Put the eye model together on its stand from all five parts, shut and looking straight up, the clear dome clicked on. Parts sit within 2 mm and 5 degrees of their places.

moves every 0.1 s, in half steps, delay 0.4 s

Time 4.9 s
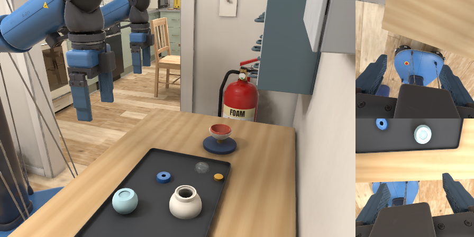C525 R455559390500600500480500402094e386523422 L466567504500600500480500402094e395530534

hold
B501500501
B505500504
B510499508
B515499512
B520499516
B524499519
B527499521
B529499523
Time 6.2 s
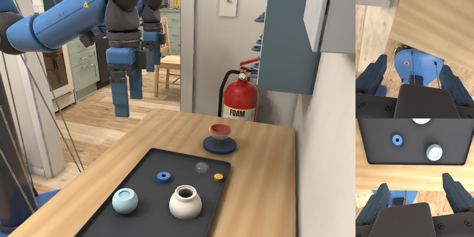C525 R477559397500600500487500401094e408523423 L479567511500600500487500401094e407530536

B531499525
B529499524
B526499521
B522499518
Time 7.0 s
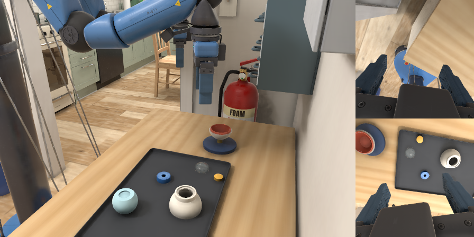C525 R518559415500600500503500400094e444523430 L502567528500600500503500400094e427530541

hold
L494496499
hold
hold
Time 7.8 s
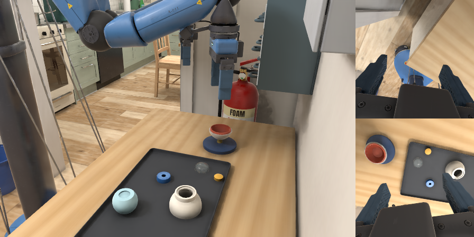C525 R525559419500600500506500400094e450523432 L506567532500600500506500400094e430530542

R497534500e500536500 L497534500e500536500
R500542500e500542500 L500542500e500542500
R503540500e500540500 L503538500e502540499
R500528500e502530499 L501528502e502532499
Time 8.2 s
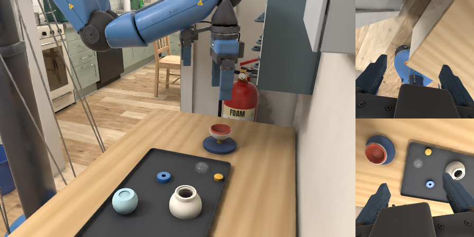C525 R526560419500600500506500400094e450525432 L506568532500600500506500400094e430532542

L500510500
hold
hold
hold
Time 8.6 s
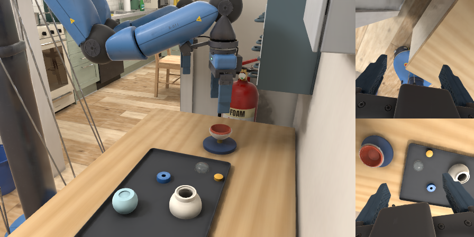C525 R526569419500600500506500400094e450534432 L506577532500600500506500400094e430541543

hold
R494504495500500500478
R483510488
R467516475
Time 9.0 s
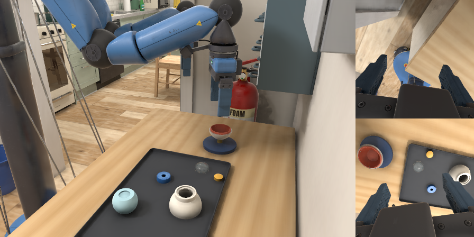C525 R525570419500600500506500400094e450534432 L506578532500600500506500400094e430541542

R450524463
R435532453
R426538448
R423542443
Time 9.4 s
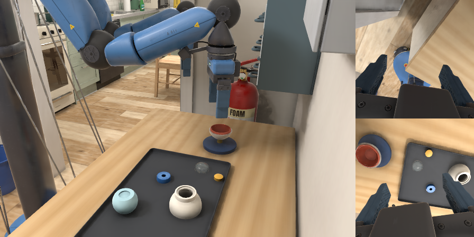C525 R523571417500600500506500400087e446536431 L506578532500600500506500400094e430541542

R423542443
R424542444
R424542444
R423540443
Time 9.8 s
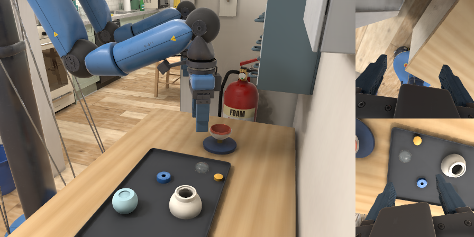C525 R508579407500600500506500400072e432542429 L506578532500600500506500400094e430541542

R423540443
R427540445
R432538448
R441532457
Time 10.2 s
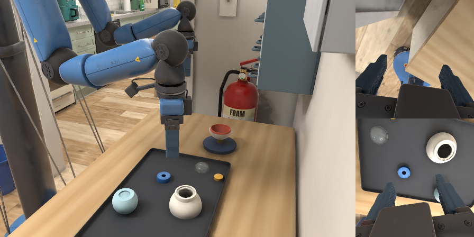C525 R491588394500600500506500400072e420546430 L506578532500600500506500400094e430541542

R453526467
R469518478
R482510486
R492504493
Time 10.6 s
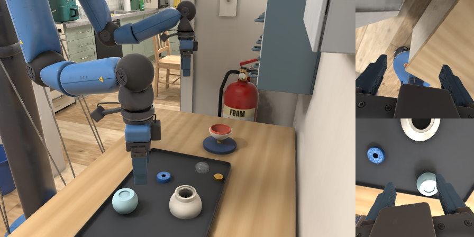C525 R475597382500600501506501400072e412547432 L506578532500600500506500400094e430541542

hold
hold
hold
R500506500
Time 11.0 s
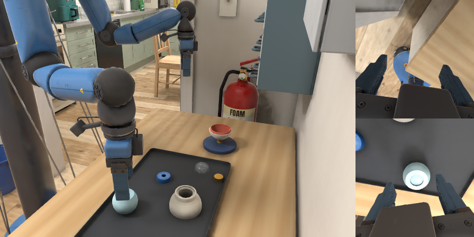C525 R469601378500600500506500400072e410547432 L506578532500600500506500400094e430541542

R500514500
R499524498
R499532498
R500530500
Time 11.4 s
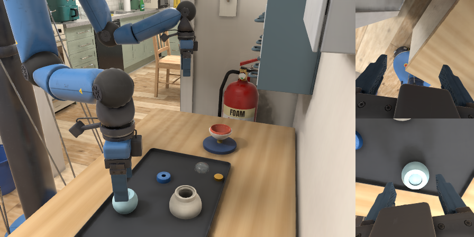C525 R468601378500600500506500400072e410547432 L506578532500600500506500400094e430541542

R500524500
R500516500
R500510500
hold
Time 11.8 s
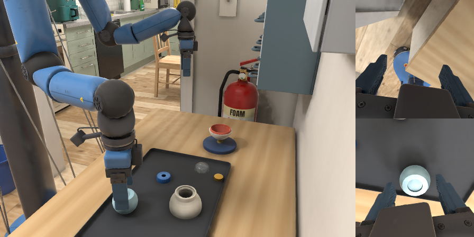C525 R468608377500600500506500400072e410547432 L506578532500600500506500400094e430541542

hold
R500498500500500500481
hold
hold
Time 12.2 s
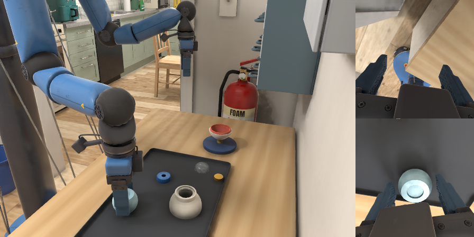C525 R468610377500600500506500400072e410547432 L506578532500600500506500400094e430541542

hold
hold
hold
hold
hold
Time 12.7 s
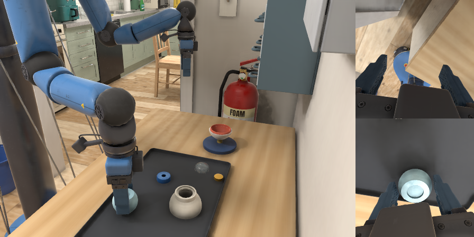C525 R468610377500600500506500400057e410547432 L506578532500600500506500400094e430541542

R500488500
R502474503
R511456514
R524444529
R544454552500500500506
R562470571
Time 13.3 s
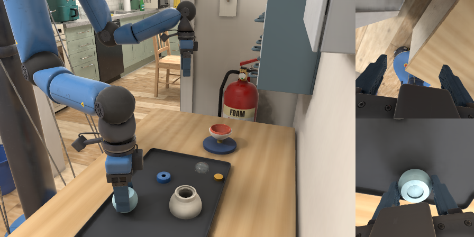C525 R469607378500600500506500400057e410547432 L506578532500600500506500400094e430541542

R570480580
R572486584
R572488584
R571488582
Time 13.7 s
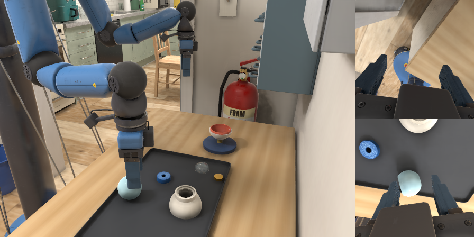C525 R478598388500600499506499400053e412547433 L506578532500600500506500400094e430541542

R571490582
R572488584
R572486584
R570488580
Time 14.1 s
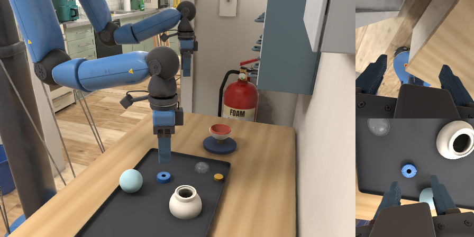C525 R494595407500600499506499400054e419546434 L506578532500600500506500400094e430541542

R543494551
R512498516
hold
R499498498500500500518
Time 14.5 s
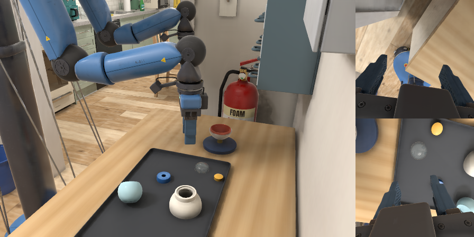C525 R510592425500600499506499400054e432543436 L506578532500600500506500400094e430541542

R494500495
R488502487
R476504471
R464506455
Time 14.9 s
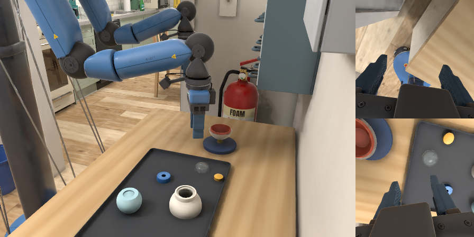C525 R512592427500600499506499400054e433542436 L506578532500600500506500400094e430541542

R450512440
R439512428
R434512422
R433514420500500500500
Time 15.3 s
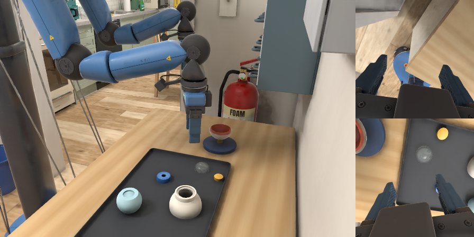C525 R507593421500600499506499400072e428544435 L506578532500600500506500400094e430541542

R434516422
R436514420
R437514422
R440514425
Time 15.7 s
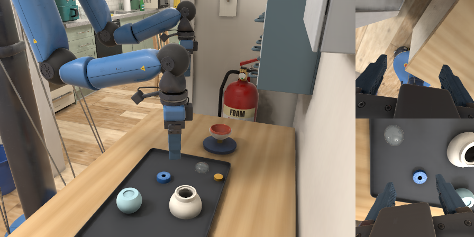C525 R492596404500600500506500400072e419546433 L506578532500600500506500400094e430541542

R447512435
R456510448
R471508464
R482506479
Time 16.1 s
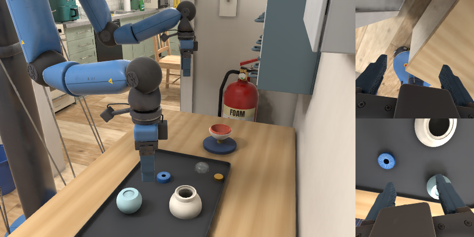C525 R478599387500600500506500400072e413547432 L506578532500600500506500400094e430541542

R492504489500500500500
hold
hold
R498506501
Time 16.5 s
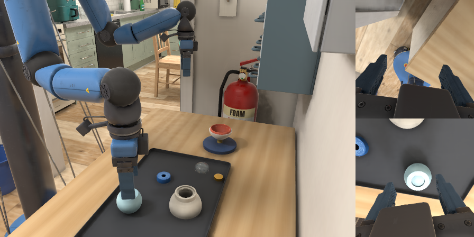C525 R471601378500600500506500400072e411547432 L506578532500600500506500400094e430541542

R497514500
R499522498
R500530500498500501500
R500530500
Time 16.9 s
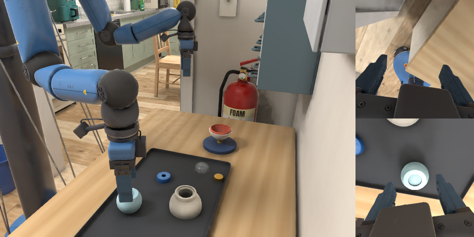C525 R471602378500600500506500400072e411547431 L506578532500600500506500400094e430541542

R500524500
R500514500
R498508501
hold
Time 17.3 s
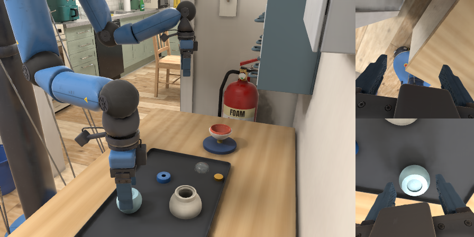C525 R470608378499600500506500400072e411547432 L506578532500600500506500400094e430541542

R500500500
R500500500500500500480
hold
hold
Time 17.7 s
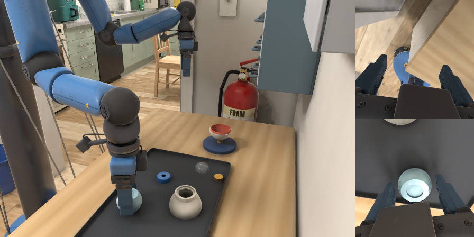C525 R470610378500600500506500400072e411547432 L506578532500600500506500400094e430541542

hold
R500498500
hold
hold
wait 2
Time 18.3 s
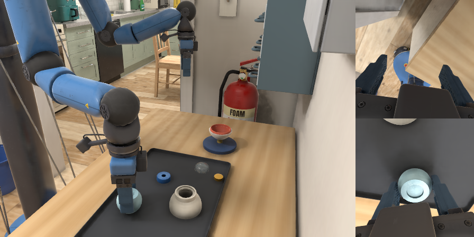C525 R470610378499600500506500400057e411547432 L506578532500600500506500400094e430541542

R500488500
R502474503
R511458514
R523450531
R544460552
R561476572
R568484582
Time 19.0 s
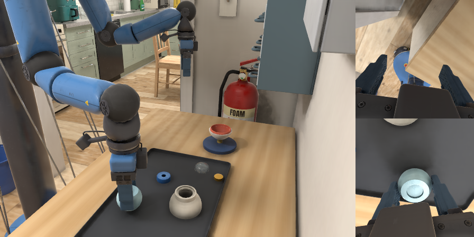C525 R471606378500600500506500400057e411547432 L506578532500600500506500400094e430541542

R568484582502500499500
R568484582
R568486582
R570484580
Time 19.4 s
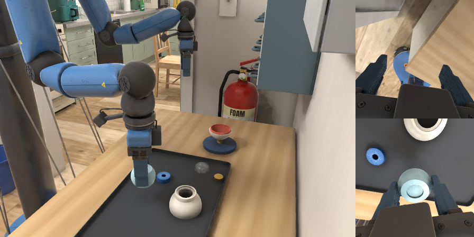C525 R482599391499600499506499400057e415547433 L506578532500600500506500400094e430541542

R569484583
R569484583
R568484582
R568484582
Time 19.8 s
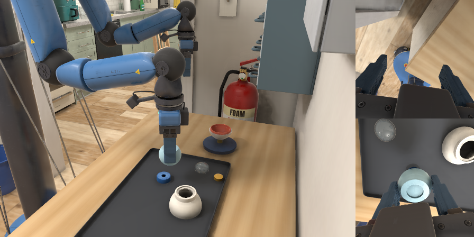C525 R497596409499600499506499400057e423545434 L506578532500600500506500400094e430541542

R568484582
R567486580
R563488575
R555494564
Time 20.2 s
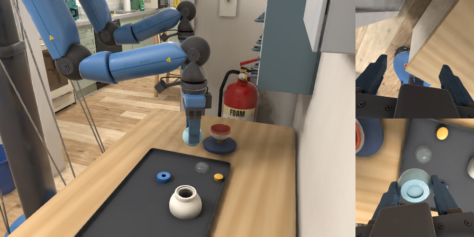C525 R513592428499600499506499400057e436541437 L506578532500600500506500400094e430541542

R543502551
R525508531
R511510514
R504508505
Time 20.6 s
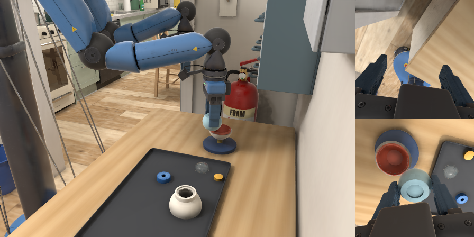C525 R527590445499600499506500400057e449535442 L506578532500600500506500400094e430541542

hold
hold
hold
R499504498
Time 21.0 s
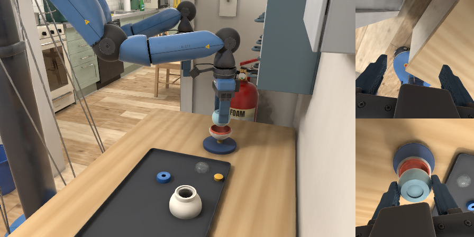C525 R532592451499600500506500400057e453532444 L506578532500600500506500400094e430541542

R497510500
R498518501
R500522500
R500520500
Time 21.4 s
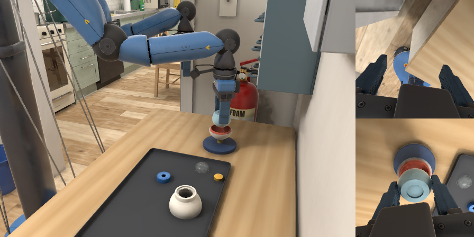C525 R532593451500600500506500400057e453532444 L506578532500600500506500400094e430541542

R500518500
R500514500
R500510500
R497506500
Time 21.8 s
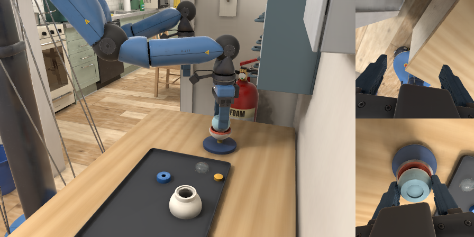C525 R532597451500600500506500400057e453532444 L506578532500600500506500400094e430541542

hold
R500500500
hold
hold
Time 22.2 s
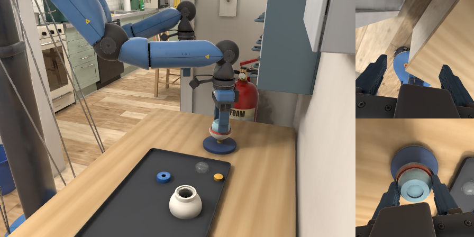C525 R532600451500600500506500400057e453532444 L506578532500600500506500400094e430541542

R500498500500500500515
R500500500500500500513
hold
hold
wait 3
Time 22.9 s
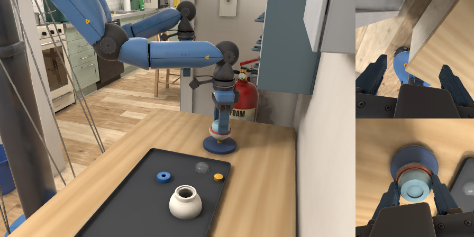C525 R532601451500600500506500400061e453532444 L506578532500600500506500400094e430541542

hold
R498488501
R497474500
R499454496500502500500
R499438488500506500466
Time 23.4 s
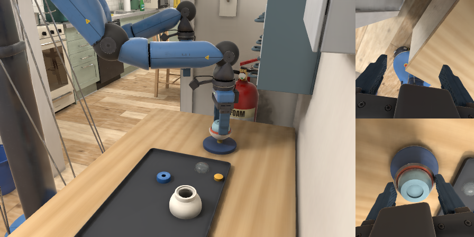C525 R532601451500600500506500400070e453532444 L506578532500600500506500400094e430541542

R496442461500510500500
R489460431500514500500
R486496414501518502500
R487532408501518502500
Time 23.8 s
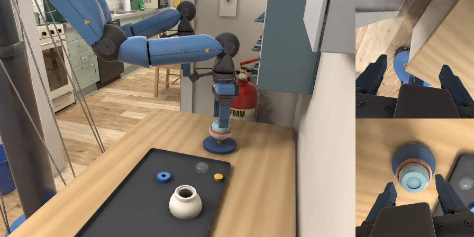C525 R532591450500600500504500400070e452533444 L506578532500600500506500400094e430541542

R489550408500518500500
R488556414497518500500
R488558420497518500500
R488556424500516500500
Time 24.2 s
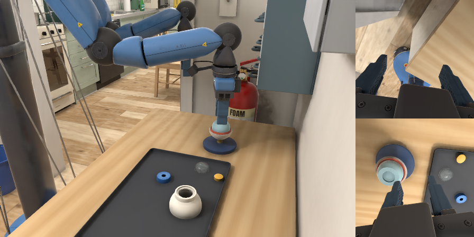C525 R529589432500600501491501400036e450534437 L506578532500600500506500400094e430541542

R491548437500514500500
R494538452499514498500
R496526468499510498500
R497516482499506498500
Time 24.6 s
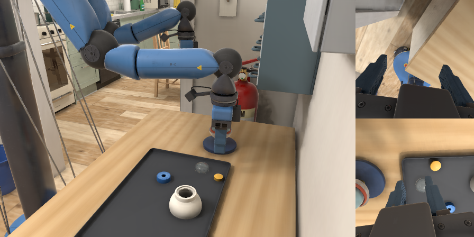C525 R527602414499600501478501402036e449534430 L506578532500600500506500400094e430541542

R499508496500504500500
hold
hold
hold
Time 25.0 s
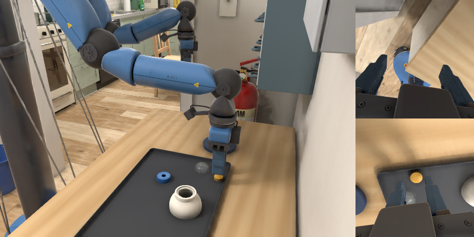C525 R526609406500600500470500404036e450533426 L506578532500600500506500400094e430541542

R496506501
R491512502
R491520502
R496522501499500498500
R498516501
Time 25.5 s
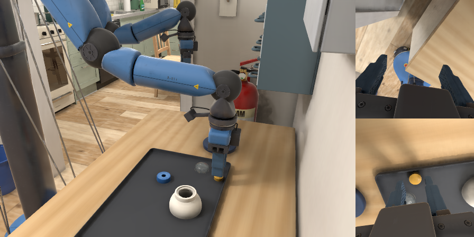C525 R526609406500600501470501405036e451533426 L506578532500600500506500400094e430541542

R500510500
R500504500
hold
R500500500500500500483
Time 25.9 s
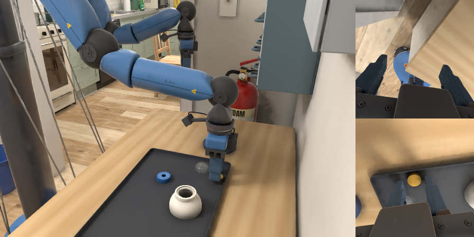C525 R524614406500600500470500405036e450533427 L506578532500600500506500400094e430541542

hold
hold
hold
hold
